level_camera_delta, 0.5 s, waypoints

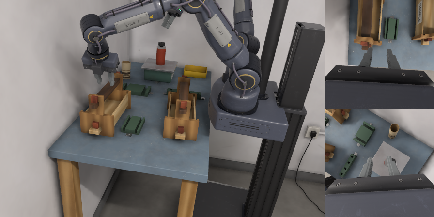R 39 313 1655, -45 86 -23, -46 0 89, 36. L -178 387 943, 7 90 43, 99 0 -17, 36. Base. Camera 647, 3 46 89, 100 -7 0

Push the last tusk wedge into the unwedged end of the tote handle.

R499500500 L502498500500500500500 B500500500
